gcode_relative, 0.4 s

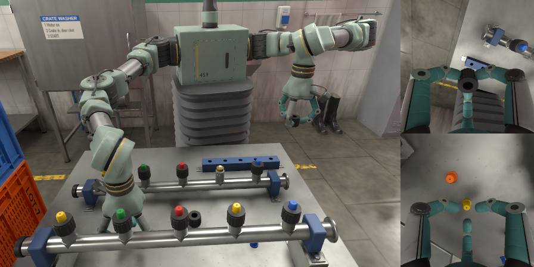R 631 -348 30, 0 0 -100, -29 96 0, 31, tips 0 -23 132, 21 12 132, -21 12 132. L 461 158 194, 0 0 -100, 67 -74 0, 29, tips 0 23 131, 19 -10 131, -20 -10 131. Base. Camera 1083 -261 549, -86 17 -49, 21 98 -1

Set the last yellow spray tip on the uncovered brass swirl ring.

T1 G91 G1 X0.0 Y-0.7 Z-15.8 A0.0 B0.0 C0.0 S18.6
T1 M100 (thumb) 0.0 3.1 0.0
T1 M100 (index) -2.9 -1.1 0.1
T1 M100 (middle) 3.8 -2.8 0.0
T2 G91 G1 X0.0 Y0.0 Z0.0 A0.0 B0.0 C0.0 S14.0
